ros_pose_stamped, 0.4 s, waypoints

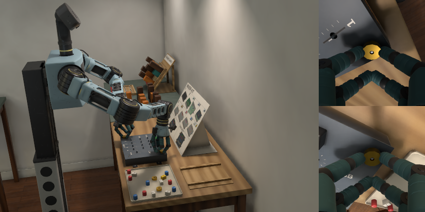R 453 -165 60, -17 -9 -98, 46 -89 0, 16, tips 18 -16 130, 19 17 131, -19 5 126, -19 -5 126. L 311 82 59, 11 16 -98, -83 56 0, 16, tips 19 16 129, 19 -17 130, -19 -5 126, -19 5 126. Base. Camera 181 -1826 902, 16 93 -34, 98 -18 -4
right_pose: {position: {x: 0.4527, y: -0.1654, z: 0.0597}, orientation: {x: 0.967, y: 0.235, z: -0.095, w: 0.024}}
right_gripper: {position: 0.0164}
right_thumb: {thumb_x: 0.0182, thumb_y: -0.0157, thumb_z: 0.1299}
right_index: {index_x: 0.0186, index_y: 0.0169, index_z: 0.1308}
right_middle: {middle_x: -0.0186, middle_y: 0.0052, middle_z: 0.1264}
right_ring: {ring_x: -0.0186, ring_y: -0.0048, ring_z: 0.1265}
left_pose: {position: {x: 0.3111, y: 0.0825, z: 0.0590}, orientation: {x: -0.469, y: 0.878, z: 0.046, w: 0.088}}
left_gripper: {position: 0.0162}
left_thumb: {thumb_x: 0.0187, thumb_y: 0.0159, thumb_z: 0.1295}
left_index: {index_x: 0.0186, index_y: -0.0165, index_z: 0.1300}
left_middle: {middle_x: -0.0186, middle_y: -0.0046, middle_z: 0.1258}
left_ring: {ring_x: -0.0186, ring_y: 0.0048, ring_z: 0.1259}
base: {forward: 0.0000, left: 0.0000, turn_left: 0.000}

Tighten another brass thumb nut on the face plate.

right_pose: {position: {x: 0.4524, y: -0.1499, z: 0.0600}, orientation: {x: 0.964, y: -0.246, z: -0.096, w: -0.022}}
right_gripper: {position: 0.0016}
right_thumb: {thumb_x: 0.0183, thumb_y: 0.0080, thumb_z: 0.1181}
right_index: {index_x: 0.0186, index_y: -0.0202, index_z: 0.1078}
right_middle: {middle_x: -0.0186, middle_y: -0.0175, middle_z: 0.1106}
right_ring: {ring_x: -0.0186, ring_y: 0.0180, ring_z: 0.1107}
left_pose: {position: {x: 0.3187, y: 0.0689, z: 0.0584}, orientation: {x: -0.025, y: 0.995, z: 0.004, w: 0.101}}
left_gripper: {position: 0.0016}
left_thumb: {thumb_x: 0.0185, thumb_y: -0.0142, thumb_z: 0.1119}
left_index: {index_x: 0.0186, index_y: 0.0265, index_z: 0.0983}
left_middle: {middle_x: -0.0186, middle_y: 0.0247, middle_z: 0.1025}
left_ring: {ring_x: -0.0186, ring_y: -0.0248, ring_z: 0.1026}
base: {forward: 0.0000, left: -0.0001, turn_left: 0.000}
